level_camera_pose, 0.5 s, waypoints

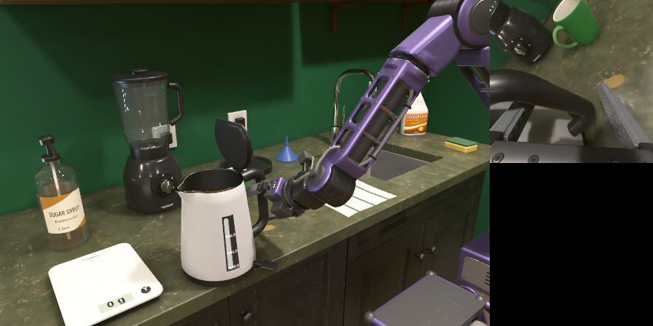R 8 385 771, -54 50 68, 75 65 12, 80. Camera 470, -1 34 94, 100 4 0
R502596443446550568575565512080

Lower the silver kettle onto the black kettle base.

R502592443445550567573568509070
